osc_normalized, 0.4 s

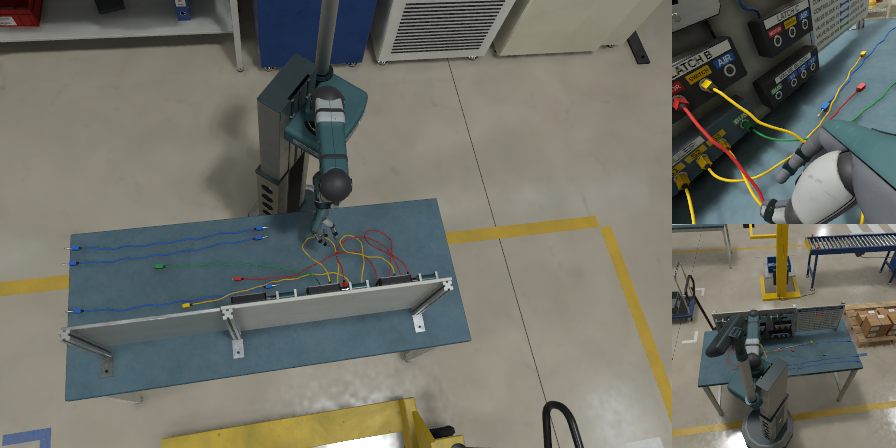R 283 -261 1022, 79 -10 -61, -35 -88 -32, 11, tips 15 28 124, 15 66 126, 6 44 74. Base. Camera 463 -910 2802, -10 37 -92, 85 51 11

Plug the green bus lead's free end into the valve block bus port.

[-0.485, -0.390, -0.009, -0.220, 0.377, -0.063, 0.75, 0.000, 0.000, 0.000, 0.000, 0.000, 0.000, 0.000, 0.000, 0.000, 0.000, 0.000, 0.000]
